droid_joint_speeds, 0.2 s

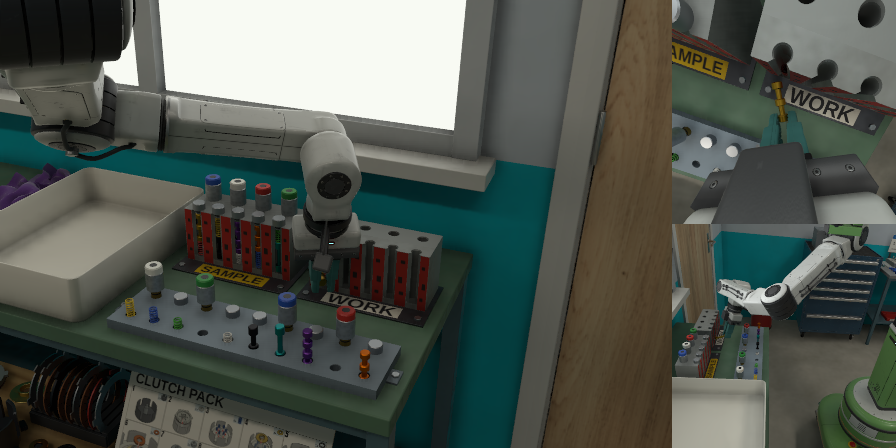R joints -46 61 104 97 -41 -81 -89, 785 -45 857, 26 15 -95, 49 -87 0, 13. Torso joints 548. Base. Camera -131 -412 1434, 84 32 -44, 36 -93 2

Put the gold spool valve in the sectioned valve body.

[-0.01, 0.03, -0.03, 0.06, -0.03, -0.05, 0.00, 0.90, 0.001, 0.000, 0.000, 0.00]
